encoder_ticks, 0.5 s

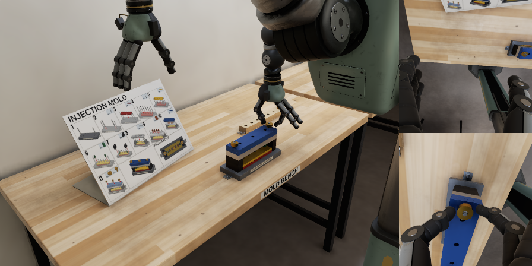R joints 100 29 -123 120 -62 -6 -19, 407 -136 129, 0 -1 -100, -96 -28 0, 30, tips 0 -24 144, 23 102 129, 0 23 146, -23 102 129. L joints -16 136 23 119 -65 37 -126, 439 350 413, 0 0 -100, 0 -100 0, 126, tips 0 76 145, 23 -74 147, 0 -74 147, -23 -74 147. Torso joints 877. Base. Camera -247 810 655, 66 -60 -45, -69 -73 -4
3181,2374,651,3418,1344,1974,1834,30,0,-24,144,23,102,129,0,23,146,-23,102,129,1870,3594,2305,3405,1304,2473,610,126,0,76,145,23,-74,147,0,-74,147,-23,-74,147,877,0,0,2048

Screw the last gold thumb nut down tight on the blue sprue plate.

3213,2352,606,3420,1390,1981,1122,30,0,-24,144,23,102,130,0,23,146,-23,102,130,1870,3594,2305,3405,1304,2473,610,126,0,76,145,23,-74,147,0,-74,147,-23,-74,147,877,0,0,2048
